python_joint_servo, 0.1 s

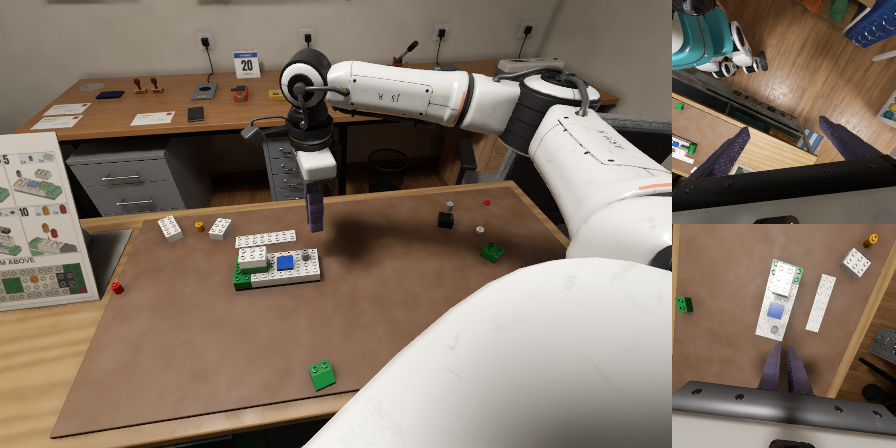R joints 83 58 -80 96 -94 94 -26, 481 -327 965, 1 0 -100, 89 -45 1, 12. L joints 2 132 25 95 137 -106 21, 332 376 1275, 0 0 -100, 0 100 0, 128. Torso joints 396. Base. Head -43 43. Camera 131 -56 1371, 54 -50 -68, -68 -73 0
right.servo_j([1.447, 1.014, -1.397, 1.678, -1.634, 1.640, -0.447])
right.gripper.move(0.012)
left.servo_j([0.031, 2.309, 0.430, 1.656, 2.387, -1.852, 0.365])
left.gripper.move(0.128)
torso.move(0.396)
base.move(0.000, 0.000, 0.000)
head.move(-0.748, 0.752)

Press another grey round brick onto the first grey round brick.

right.servo_j([1.419, 1.143, -1.388, 1.692, -1.632, 1.615, -0.621])
right.gripper.move(0.038)
left.servo_j([0.031, 2.309, 0.430, 1.656, 2.386, -1.852, 0.365])
